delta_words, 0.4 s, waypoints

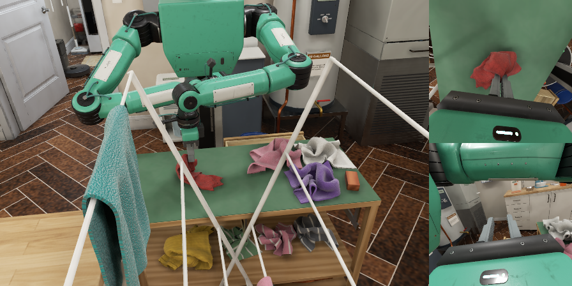R 104 482 1237, 95 0 31, 31 1 -95, 30. L -98 613 912, -1 100 1, -17 -1 99, 4. Base. Camera 1531, -2 53 85, 100 4 0

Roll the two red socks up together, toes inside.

R right 0 tipaway 0 L left 13 down 9 away 1 tipaway 0 close 4 B500500500
